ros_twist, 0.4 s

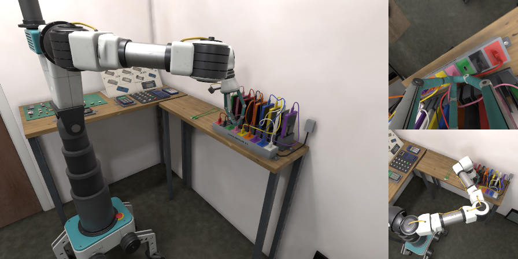R 576 -384 922, 4 -29 -96, 91 40 -8, 0, tips 0 -4 199, 3 3 200, -4 3 200. Base. Camera -151 -924 1358, 58 66 -47, 75 -66 0

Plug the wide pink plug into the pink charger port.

twist: {linear: {x: 0.002, y: -0.002, z: 0.018}, angular: {x: 0.00, y: 0.00, z: 0.00}}
gripper: {position: 0.039}
thumb: {thumb_x: 0.000, thumb_y: 0.000, thumb_z: 0.000}
index: {index_x: 0.000, index_y: 0.000, index_z: 0.000}
middle: {middle_x: 0.000, middle_y: 0.000, middle_z: 0.000}
cmd_vel: {linear: {x: 0.000, y: 0.000}, angular: {z: 0.000}}
